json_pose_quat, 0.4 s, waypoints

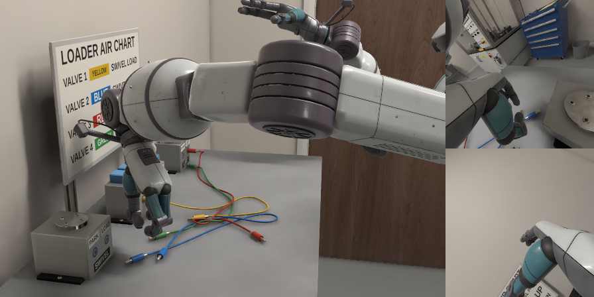R 653 -286 450, 71 70 13, 66 -71 23, 119, tips 21 -14 152, 30 130 154, 6 130 155. L 799 254 58, 4 8 -100, 78 -62 -1, 8, tips 24 -38 133, 26 -79 135, 9 -54 93. Camera 485 1062 488, 19 -94 -30, -98 -20 0
{"right": {"position": [0.653, -0.286, 0.450], "rotation": [0.201, -0.576, -0.322, -0.724], "gripper": 0.119, "thumb": [0.021, -0.014, 0.152], "index": [0.030, 0.130, 0.154], "middle": [0.006, 0.130, 0.155]}, "left": {"position": [0.799, 0.254, 0.058], "rotation": [0.026, -0.900, -0.433, -0.036], "gripper": 0.008, "thumb": [0.024, -0.038, 0.133], "index": [0.026, -0.079, 0.135], "middle": [0.009, -0.054, 0.093]}}

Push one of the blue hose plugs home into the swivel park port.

{"right": {"rotation": [0.202, -0.576, -0.323, -0.724]}, "left": {"position": [0.807, 0.266, 0.028], "gripper": 0.009, "thumb": [0.024, -0.037, 0.133]}}
